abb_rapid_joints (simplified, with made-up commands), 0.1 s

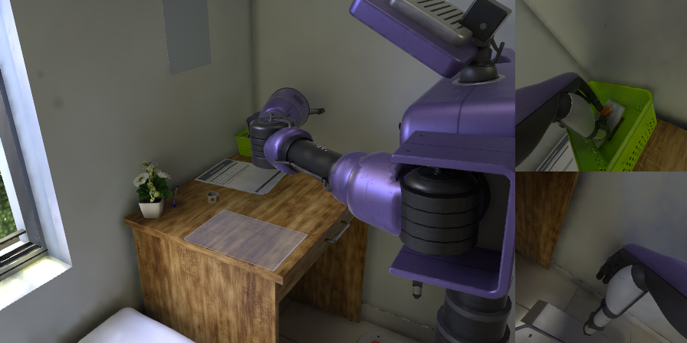R joints -35 1 -31 143 -59 -109 98, 204 -329 466, 0 0 -100, 3 -100 0, 118, tips 16 -21 214, 37 123 219, 7 123 219, -22 124 213, -48 128 191. L joints 96 -23 -93 49 45 -52 61, 883 -430 769, 22 -14 -97, -86 45 -25, 4, tips 30 -61 196, 31 -103 198, 11 -79 109, -18 -75 98, -39 -73 89. Torso joints 255. Camera -24 1036 1445, 50 -76 -41, -84 -54 -2
T_ROB_R: MoveAbsJ [-34.6,0.8,-30.9,142.5,-58.7,-109.0,97.8], v10, fine, tool0;
T_ROB_R: g_MoveTo 118.2;
T_ROB_R: Set_thumb [15.8,-21.4,214.1];
T_ROB_R: Set_index [36.6,122.9,219.2];
T_ROB_R: Set_middle [7.2,123.3,219.5];
T_ROB_R: Set_ring [-21.7,124.2,212.8];
T_ROB_R: Set_little [-48.2,128.1,191.3];
T_ROB_L: MoveAbsJ [96.2,-22.7,-92.6,49.1,44.5,-52.4,60.8], v10, fine, tool0;
T_ROB_L: g_MoveTo 3.7;
T_ROB_L: Set_thumb [29.5,-61.0,195.6];
T_ROB_L: Set_index [30.6,-103.1,197.7];
T_ROB_L: Set_middle [11.4,-78.7,109.4];
T_ROB_L: Set_ring [-17.6,-74.6,97.9];
T_ROB_L: Set_little [-38.6,-73.1,88.8];
Set_torso [255.0];

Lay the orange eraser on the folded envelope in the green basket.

T_ROB_R: MoveAbsJ [-34.6,0.8,-30.9,142.5,-58.7,-109.0,97.7], v10, fine, tool0;
T_ROB_R: Set_thumb [15.7,-21.5,214.6];
T_ROB_R: Set_index [36.5,123.6,219.7];
T_ROB_R: Set_middle [7.2,123.5,219.5];
T_ROB_R: Set_little [-48.2,128.0,191.3];
T_ROB_L: MoveAbsJ [95.9,-22.6,-92.7,49.0,44.1,-52.1,61.1], v30, fine, tool0;
T_ROB_L: g_MoveTo 0.0;
T_ROB_L: Set_thumb [30.5,-68.6,193.1];
T_ROB_L: Set_index [31.9,-95.3,194.5];
T_ROB_L: Set_middle [11.4,-78.2,110.2];
T_ROB_L: Set_ring [-18.1,-74.8,97.4];
T_ROB_L: Set_little [-37.7,-72.7,89.0];
